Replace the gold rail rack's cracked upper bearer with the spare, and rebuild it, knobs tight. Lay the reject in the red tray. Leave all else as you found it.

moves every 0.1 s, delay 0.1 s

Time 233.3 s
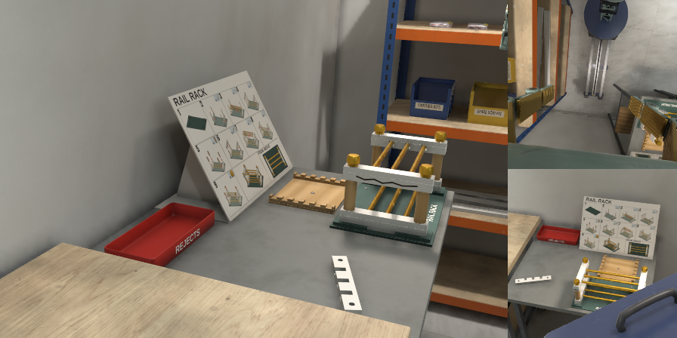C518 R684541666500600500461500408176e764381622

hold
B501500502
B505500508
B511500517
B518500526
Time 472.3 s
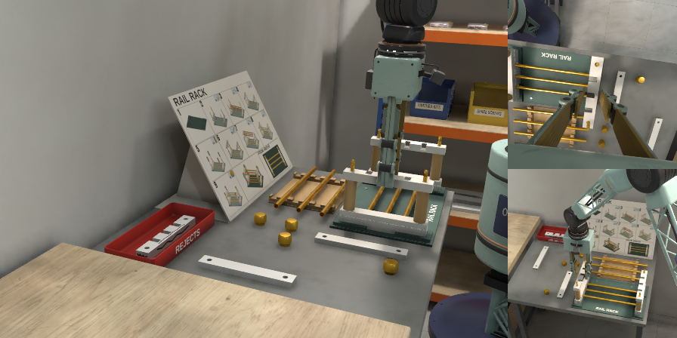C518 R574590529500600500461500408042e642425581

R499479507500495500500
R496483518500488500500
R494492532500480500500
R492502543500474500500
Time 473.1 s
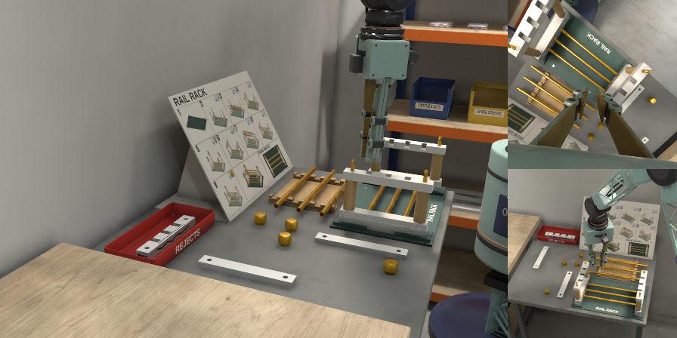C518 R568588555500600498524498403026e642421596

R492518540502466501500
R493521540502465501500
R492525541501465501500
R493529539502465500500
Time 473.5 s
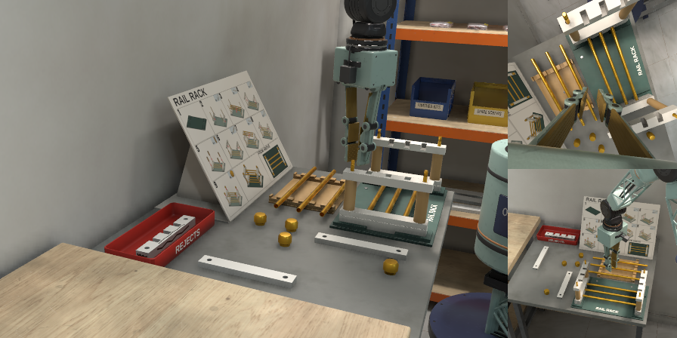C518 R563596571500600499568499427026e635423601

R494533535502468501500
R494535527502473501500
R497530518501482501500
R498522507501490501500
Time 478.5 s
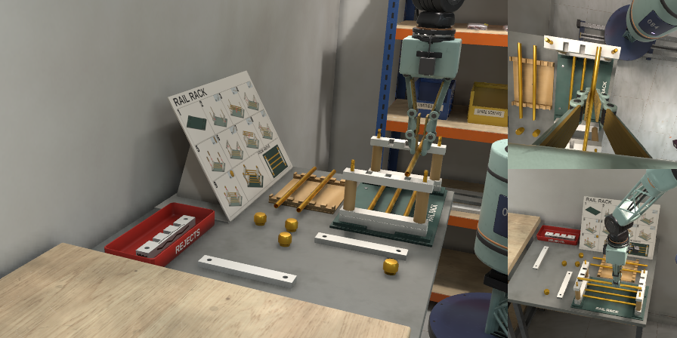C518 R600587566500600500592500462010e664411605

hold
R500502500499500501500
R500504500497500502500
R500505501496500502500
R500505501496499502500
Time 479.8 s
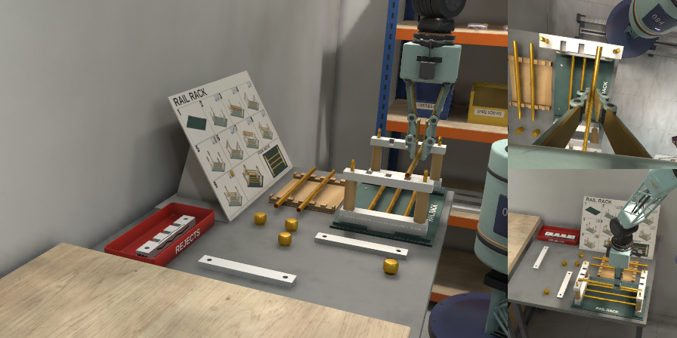C518 R600591567499600497592500462010e662411605

R499502499503500499500
R500502499502500499500
R500502499
hold
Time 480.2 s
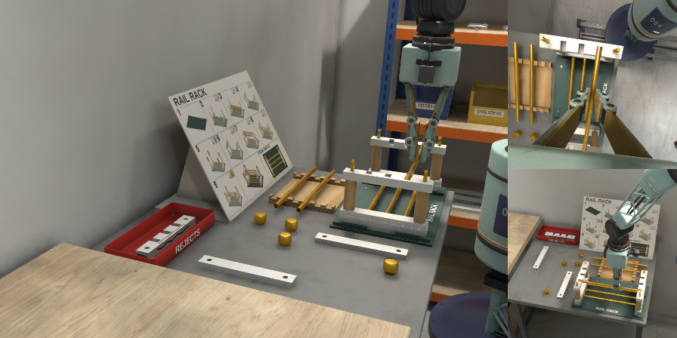C518 R600592567500600500592500462010e660412603

hold
hold
R500500501500500500514
hold
R500500500
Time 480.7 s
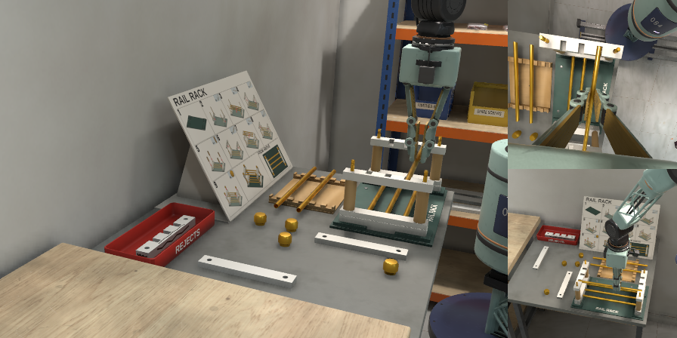C518 R600592567500600500592500462015e660412603

hold
hold
hold
R500495500
R500487500
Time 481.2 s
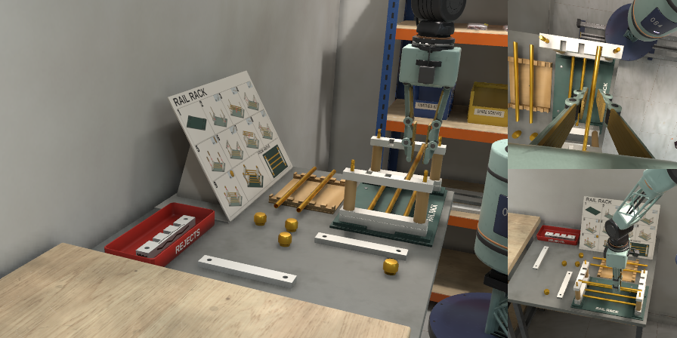C518 R600591567500600500592500462024e661412603

R496482502500500500503
R487484506
R474492512
R463502518
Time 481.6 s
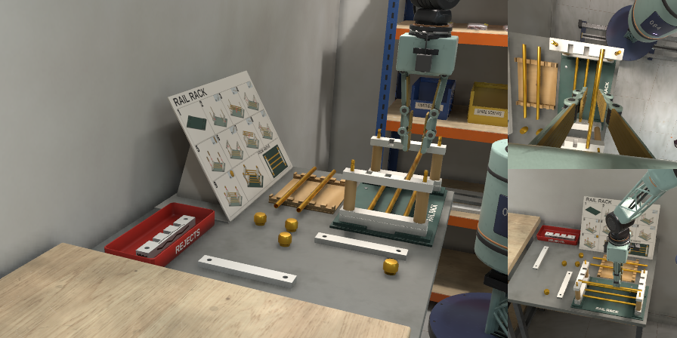C518 R597585568500600500592500462027e664411606

R454511521
R451517523
R451521524
R452524524
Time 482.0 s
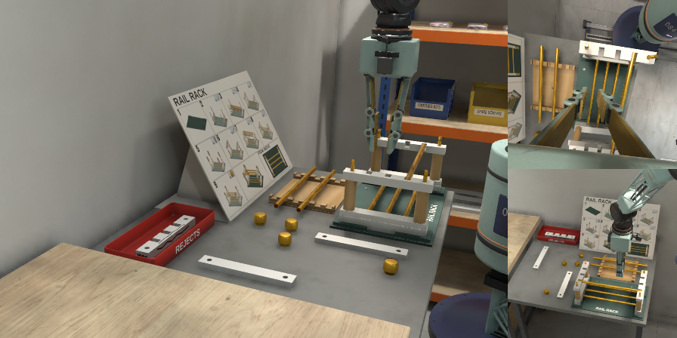C518 R575591577502600499592498462027e645417606

R453526523
R454528522
R458531520
R463533517
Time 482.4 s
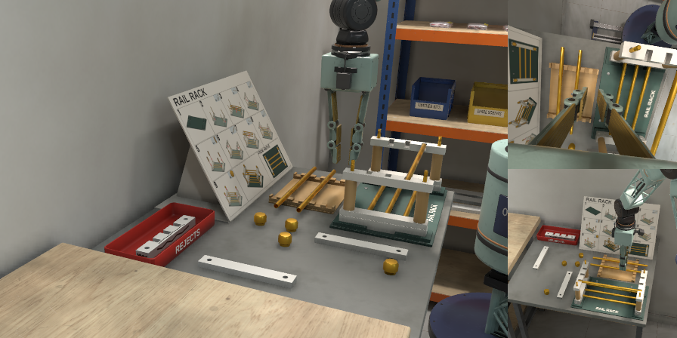C518 R558601585502600499592498462027e630424607

R473530512
R485524507
R495515503
R499507501
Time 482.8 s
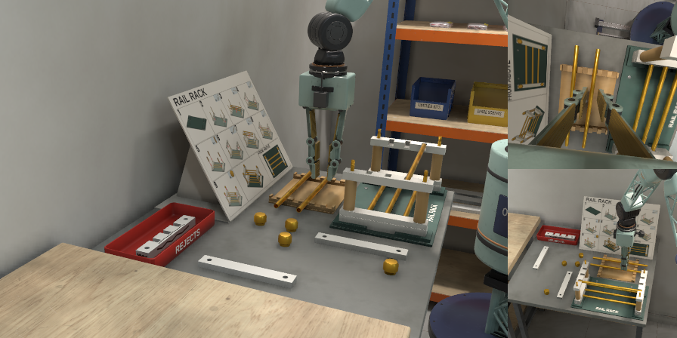C518 R548613588501600500592499462027e615434607

hold
hold
hold
R500506499
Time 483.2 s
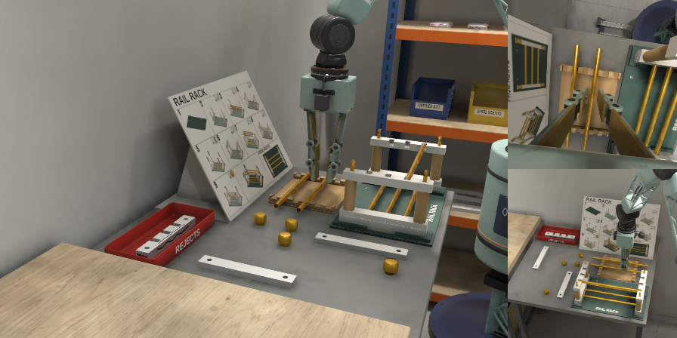C518 R548613589500600500592500462027e615433606

R500511499
R500512499
R500508500500501500473
R500505500
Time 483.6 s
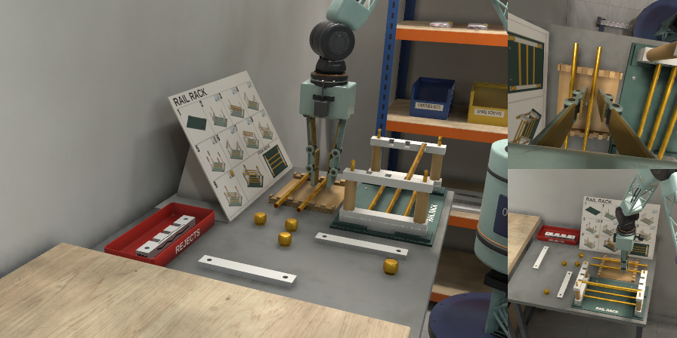C518 R548617588500600500592500461027e613436605

hold
hold
hold
hold
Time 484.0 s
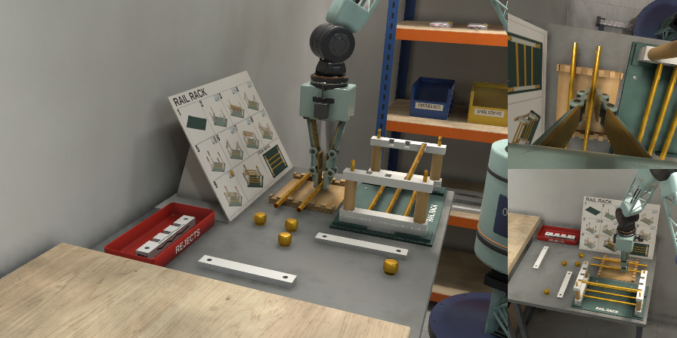C518 R548618588500600500592500461010e612436605

hold
R500491500
R500480500
R500467500
R500460500
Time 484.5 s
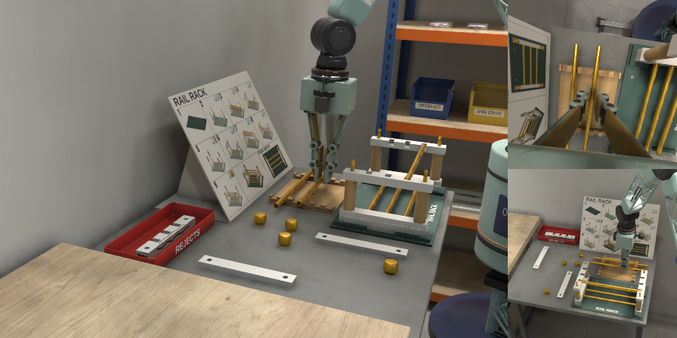C518 R548612588499600500592501461010e615434606

R500459500
R500464500
R499475500
R500485500
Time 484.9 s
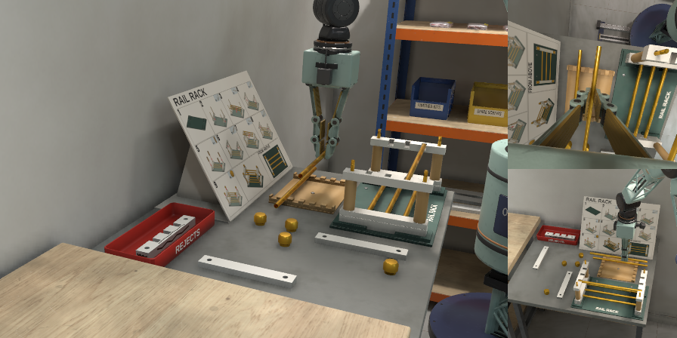C518 R548595588499600500592501461010e627425609

R500494500
R500498500
hold
hold
R501493499
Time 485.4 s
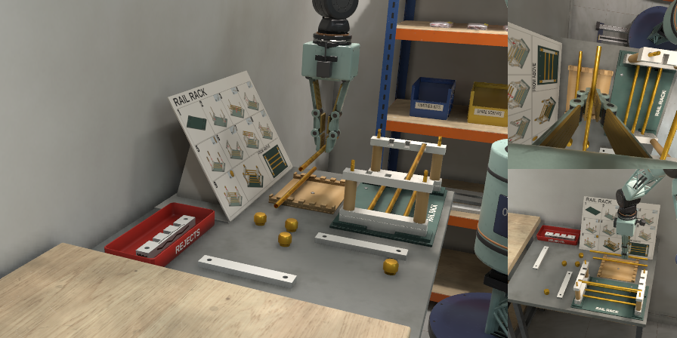C518 R548594588500600500592500461010e628425610

R504485498
R513477494
R523474488
R534476483
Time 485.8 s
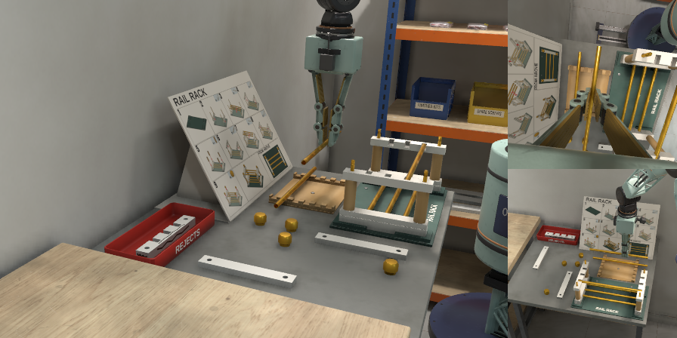C518 R551587587499600500592501461010e637420610

R541481480500499499500
R544488478
R546493477
R546499477
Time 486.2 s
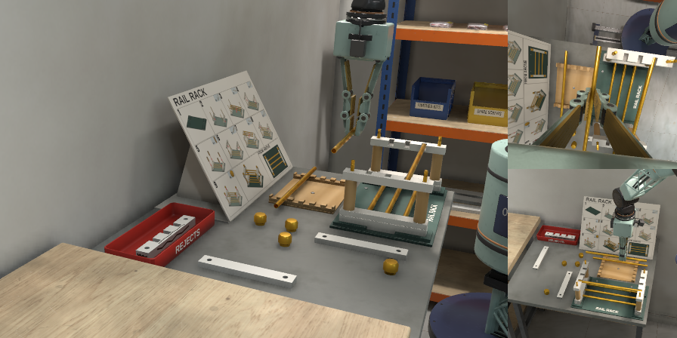C518 R569580579498600501592502462010e653414609

R545504478
R540511481
R532516484
R519518490
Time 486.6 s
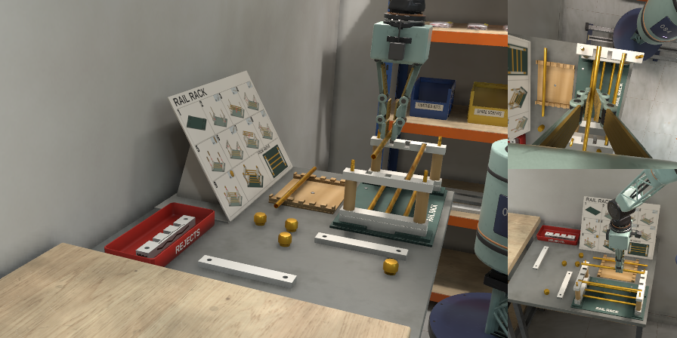C518 R587582572498600501592502462010e661412607

R509515496
R502509500
R500503500
hold
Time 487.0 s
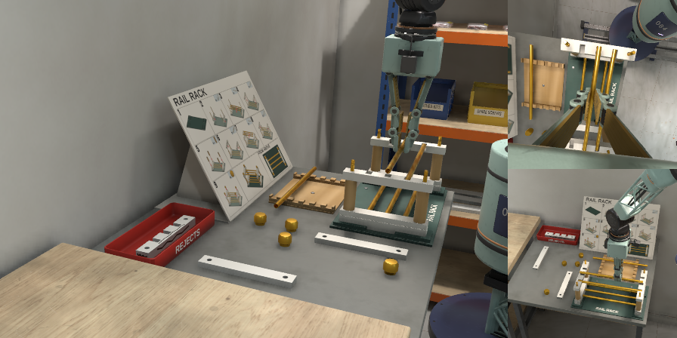C518 R591587570500600500592500462010e658413605

hold
R500502500498500501500
R500504501497500502500
R500506501496500502500
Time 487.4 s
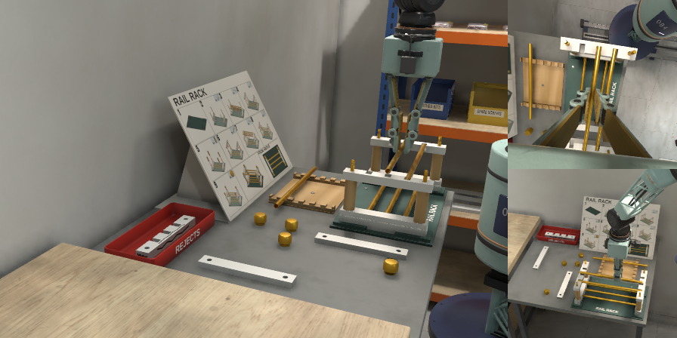C518 R591588570500600499592500462010e658413605

R501506501496500502500
R501504501
R501502501
R501501501
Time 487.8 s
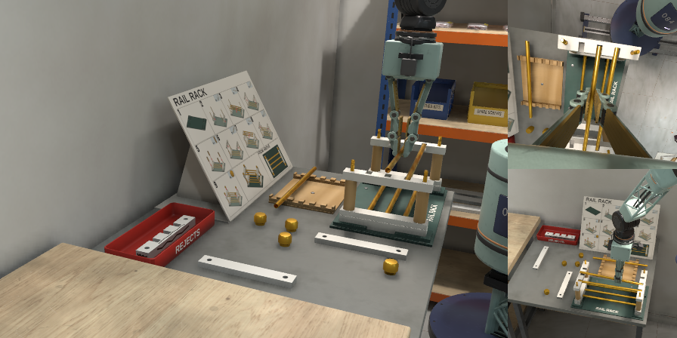C518 R591590570498600494592500462010e658412607

R501501502
R500502502501500499500
R500503501502500499500
R499503499503500499500
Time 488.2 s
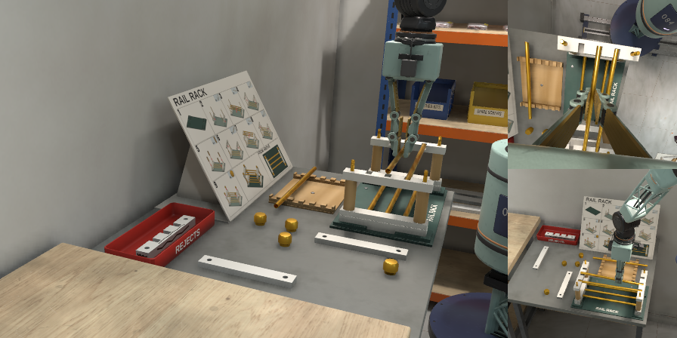C518 R591591571499600496592500461010e657413606

R500503499503499499500
R500503499503500499500
R499503499502500499500
hold
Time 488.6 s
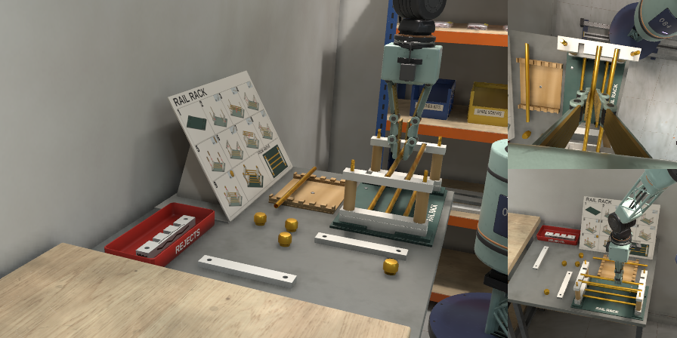C518 R591592571500600500592500462010e655414604

hold
hold
R500500500500500500514
hold
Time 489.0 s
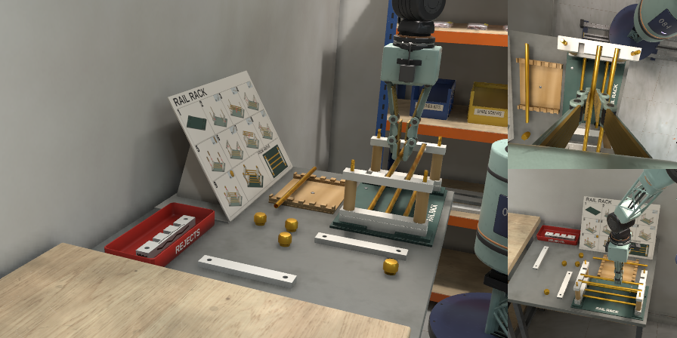C518 R591592571500600500592500462010e655414604

hold
hold
R500499500
R500493500
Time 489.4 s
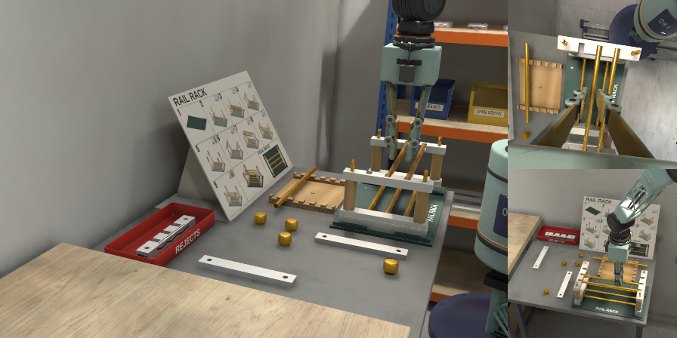C518 R591592571500600500592500462024e655414604

R499486500
R494482503
R487485507500500500503
R474493513
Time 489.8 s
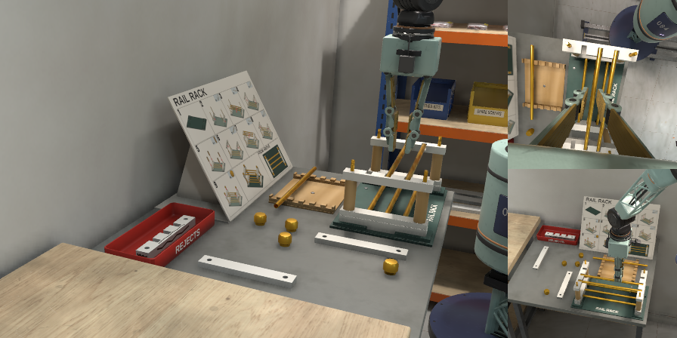C518 R588586572500600500592500462024e658412607

R464502517
R457510520
R455514522
R454518522
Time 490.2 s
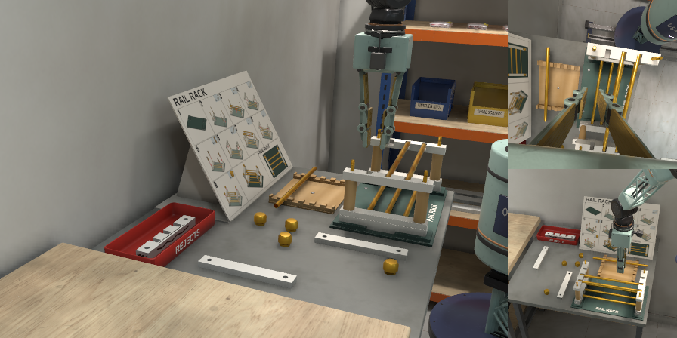C518 R571588579501600499592498462027e645417608

R455520522
R456522521
R457523521
R458526520
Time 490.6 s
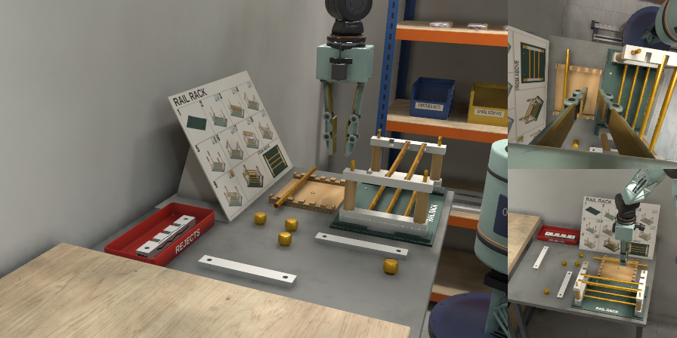C518 R552597587502600499592498462027e628425609

R460527520
R465529517
R472529513
R482524508
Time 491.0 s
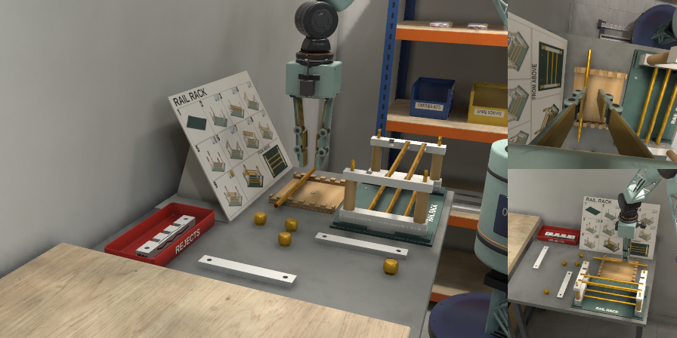C518 R539607592502600499592498462027e615433610

R492518504
R498509501
hold
hold
